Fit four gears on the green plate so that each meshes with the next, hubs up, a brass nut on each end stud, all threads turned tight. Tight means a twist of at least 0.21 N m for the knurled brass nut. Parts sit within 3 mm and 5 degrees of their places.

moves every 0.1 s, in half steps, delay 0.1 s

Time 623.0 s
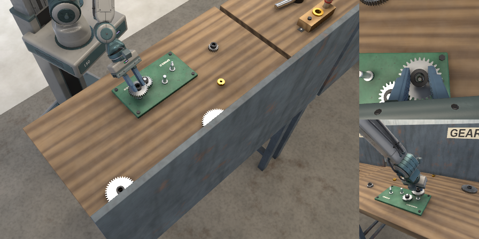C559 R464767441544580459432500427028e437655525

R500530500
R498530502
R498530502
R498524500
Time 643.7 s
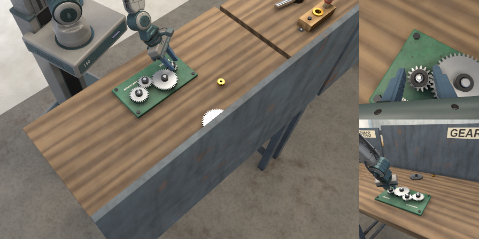C559 R496774477553583483478494403042e438657535

R509462498454424517500e476488509
R518466494455422521503e485492503
R531478488458422526500e511508506
R542488484461420531500e536524512
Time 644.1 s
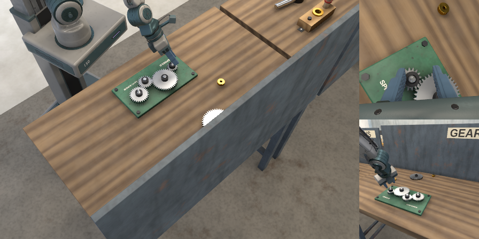C559 R499766476551585484537462415045e434655538

R553498482464418533500e557538512
R557502481467418532503e564544505
R559504482471416531500e564546495
R559504482475414532500e561544484
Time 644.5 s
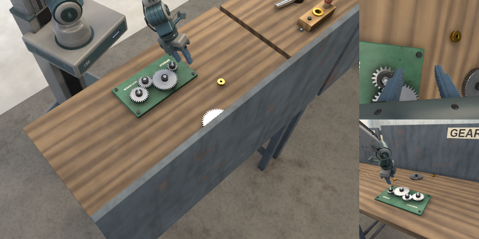C559 R508766473540591488580459456048e443661539

R559502482477412530500e556544475
R559502482480410528504e554542468
R559502482484410527500e551544460
R559502480488410526500e551546451
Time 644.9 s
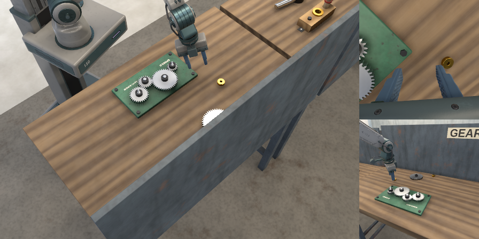C559 R522767469522597493594480528052e458673533

R557502479493408525500e548550445
R557502481495408523504e545552440
R553508482498408520500e541552439
R548514486499408516500e535550442
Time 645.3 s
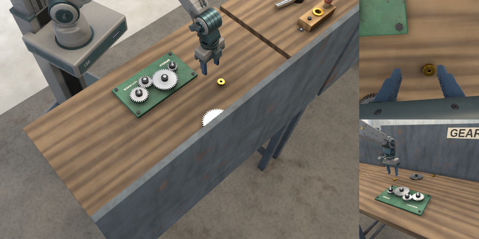C559 R533767466508600497565497576056e466681524

R537524489500408510500e527542450
R528532492501408504500e518534461
R520534494502408500500
R513532497500410500500
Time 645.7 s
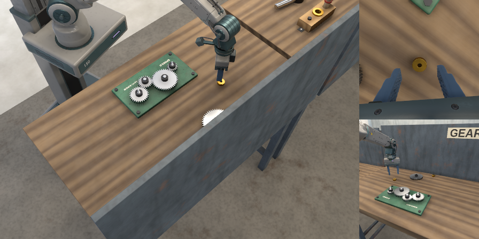C559 R541773463500600500496500600056e472691512

R509524498498430500500
R506516499498452498500
R502508500500476500500
R500502500500492500500
